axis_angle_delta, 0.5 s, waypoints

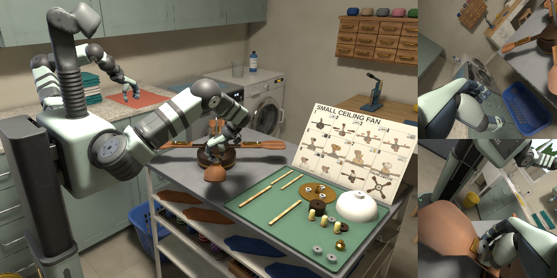R 494 -147 118, 0 -1 -100, -58 82 -1, 21, tips 1 21 103, 15 53 105, 3 55 106, -10 48 102. L 425 331 283, 0 0 -100, -99 -17 0, 48, tips 13 -9 104, 17 -70 106, 4 -70 105, -10 -71 103. Base. Camera -270 -927 712, 62 66 -42, 73 -69 -1

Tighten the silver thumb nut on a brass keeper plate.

right position: 0.0 0.0 0.0; rotation: 0.06 -0.19 -0.98 0.2; gripper: 4.0; thumb: 1.0 -0.7 0.1; index: 0.0 1.2 -0.1; middle: 0.0 1.0 -0.1; ring: 0.0 1.4 0.0
left position: 0.0 0.0 0.0; gripper: 4.8; thumb: 0.0 0.0 0.0; index: 0.1 0.0 -0.1; middle: 0.0 -0.1 0.1; ring: 0.0 0.0 0.0
base: 0.0 0.0 0.0
